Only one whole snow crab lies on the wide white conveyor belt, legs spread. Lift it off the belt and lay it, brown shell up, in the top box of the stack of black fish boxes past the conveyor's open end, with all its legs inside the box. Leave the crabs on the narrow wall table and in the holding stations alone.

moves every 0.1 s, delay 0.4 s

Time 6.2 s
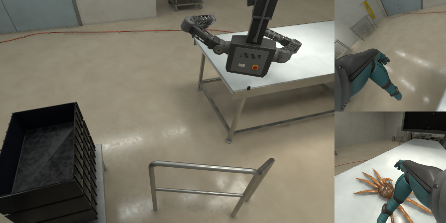C545 R743773805482583553589491544096t515464606i521630607m504630608r487630604e787745698 L584758774506600507597496478096t515512623i521394624m504394625r487393622e546693698

R522527510503510504500e497501502
R517519508502507503500e497503502
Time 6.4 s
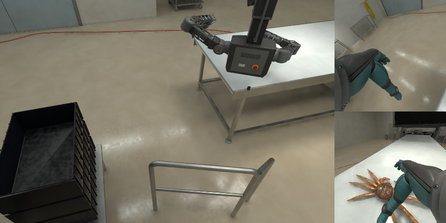C545 R749780808484580557594495533096t515464606i521630607m504630608r487630604e786748698 L584758774506600507597496478096t515512623i521394624m504394625r487393622e546693698

R509511503e499503500
hold
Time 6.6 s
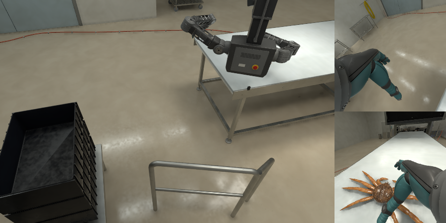C545 R754786810487578561597498524096t515464606i521630607m504630608r487630604e786748698 L584758774506600507597496478096t515512623i521394624m504394625r487393622e546693698

hold
hold
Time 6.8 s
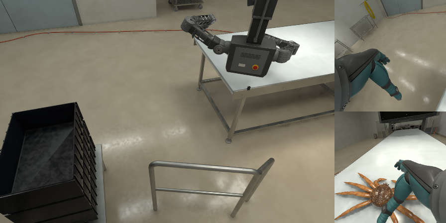C545 R758791812488577563598500519096t515464606i521630607m504630608r487630604e785749699 L584758774506600507597496478096t515512623i521394624m504394625r487393622e546693698

R498512509e492496508
R496525519e482498515
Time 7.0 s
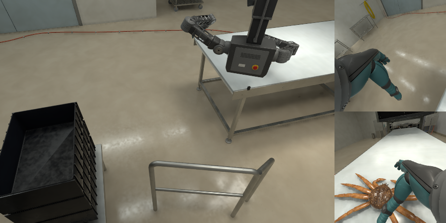C545 R758791812488577563598500518096t515464606i521630607m504630608r487630604e785749699 L584758774506600507597496478096t515512623i521394624m504394625r487393622e546693698

R495534527e473499520
R494537528e467501522
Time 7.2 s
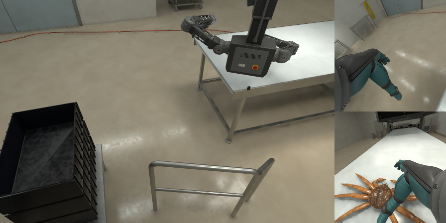C545 R758791812488577563598500518096t515464606i521630607m504630608r487630604e785749699 L584758774506600507597496478096t515512623i521394624m504394625r487393622e546693698

R496535525e465504521
R497533521e466506517
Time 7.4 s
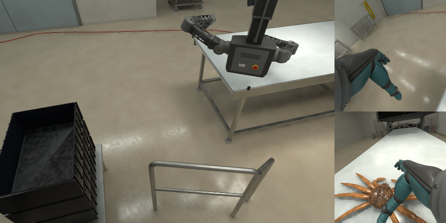C545 R758796816488577563598500518096t515464606i521630607m504630608r487630604e781748702 L584758774506600507597496478096t515512623i521394624m504394625r487393622e546693698

R498529515e471506512
R497524510501500499500e476508508
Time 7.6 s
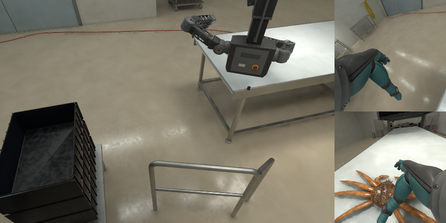C545 R757804822488577563598500518096t515464606i521630607m504630608r487630604e775748706 L584758774506600507597496478096t515512623i521394624m504394625r487393622e546693698

R497518505
R495513502
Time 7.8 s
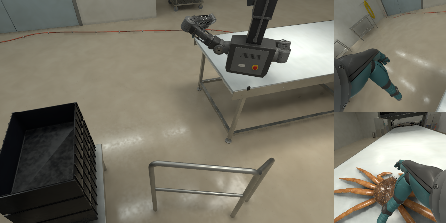C545 R756811826488577563598500518096t515464606i521630607m504630608r487630604e768749710 L584758774506600507597496478096t515512623i521394624m504394625r487393622e546693698

hold
R499502500
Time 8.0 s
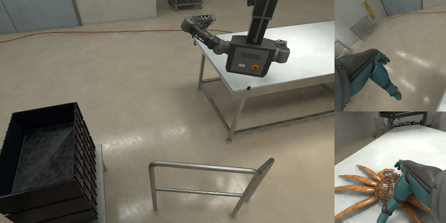C545 R755816829488577563598500518096t515464606i521630607m504630608r487630604e763751712 L584758774506600507597496478096t515512623i521394624m504394625r487393622e546693698

hold
hold
